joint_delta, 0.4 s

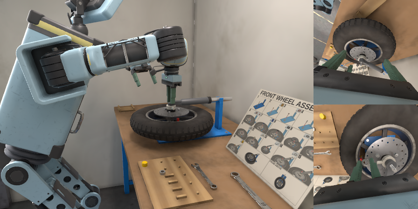R joints 127 15 -101 93 102 -82 67, 485 -23 209, -1 0 -100, -15 99 0, 23. L joints 112 71 -76 130 97 -68 -2, 427 218 260, 24 -44 -86, 88 48 0, 110. Torso joints 419. Base. Camera 158 -994 449, 25 94 -25, 97 -26 -2

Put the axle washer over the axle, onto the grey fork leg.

R521366525316542457454497 B500500500
